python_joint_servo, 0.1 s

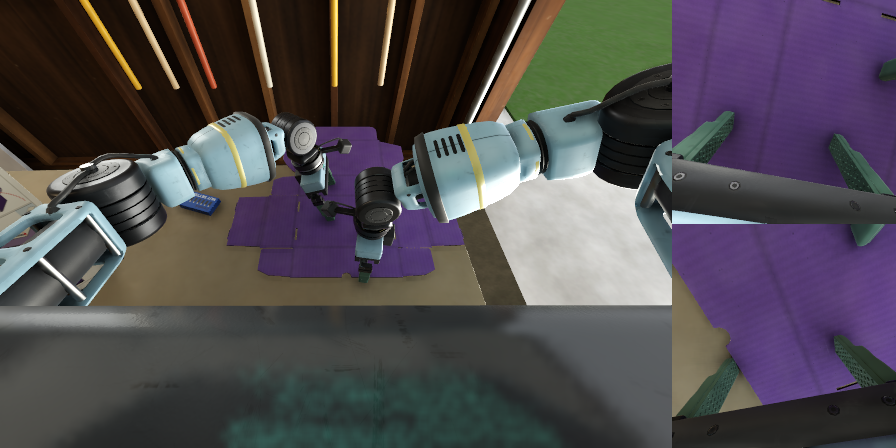R joints 107 18 -120 106 81 -62 9, 396 -68 875, 5 -2 -100, 99 -16 5, 110. L joints 85 13 -85 63 87 -68 -44, 556 15 877, 0 -33 -94, -100 1 0, 109. Torso joints 488. Base. Head 0 56. Camera 120 0 1400, 56 0 -83, 0 -100 0
right.servo_j([1.876, 0.321, -2.093, 1.855, 1.420, -1.089, 0.158])
right.gripper.move(0.110)
left.servo_j([1.491, 0.226, -1.486, 1.093, 1.512, -1.179, -0.769])
left.gripper.move(0.109)
torso.move(0.488)
base.move(0.000, 0.000, 0.000)
head.move(-0.001, 0.977)

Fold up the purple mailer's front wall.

right.servo_j([1.877, 0.374, -2.086, 1.888, 1.353, -1.032, 0.174])
left.servo_j([1.476, 0.221, -1.499, 1.084, 1.489, -1.151, -0.770])
left.gripper.move(0.110)
torso.move(0.487)
head.move(0.000, 0.977)
